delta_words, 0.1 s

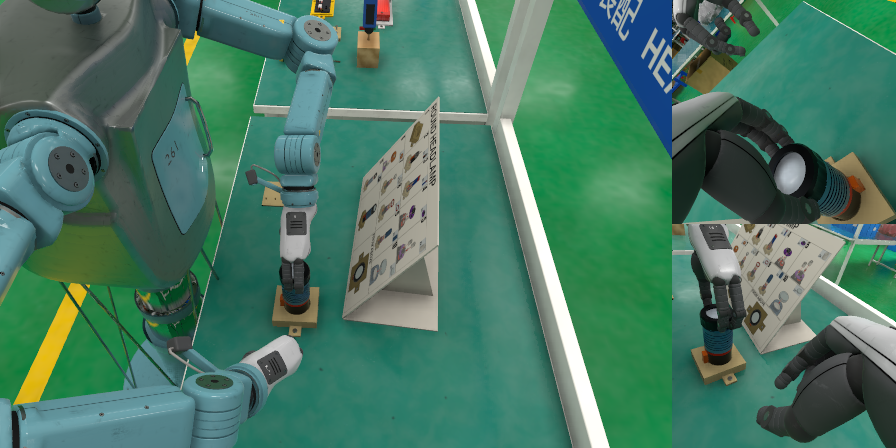R -97 722 367, -25 88 41, 85 0 53, 12, tips 16 28 124, 15 66 125, 6 43 74. L -68 771 570, -1 100 1, -6 -1 100, 51, tips 15 -12 124, 24 -78 126, 6 -78 125. Base. Camera 904, 1 75 67, 100 -1 0

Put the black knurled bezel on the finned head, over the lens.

R right 0 close 1t500500500i500500500m500501500 L down 1 cw 21 close 15t500483498i499509499m501509498
